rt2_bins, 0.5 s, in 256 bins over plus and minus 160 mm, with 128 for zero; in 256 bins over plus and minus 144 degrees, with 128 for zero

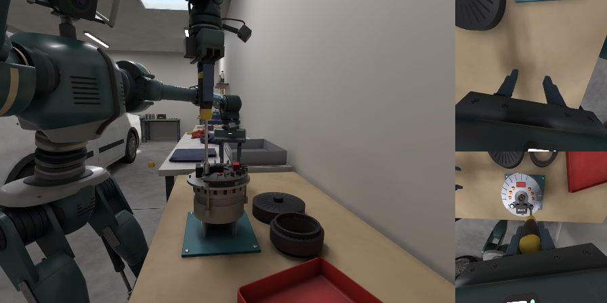R 424 -35 353, -2 1 -100, 57 -82 -2, 29. L 409 267 132, -1 0 -100, -100 -8 1, 52. Base. Camera 595 -518 327, -24 95 -19, 97 24 0

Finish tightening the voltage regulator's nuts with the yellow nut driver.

0 128 128 128 128 128 125 255 128 128 128 128 128 128 135 128 128 128
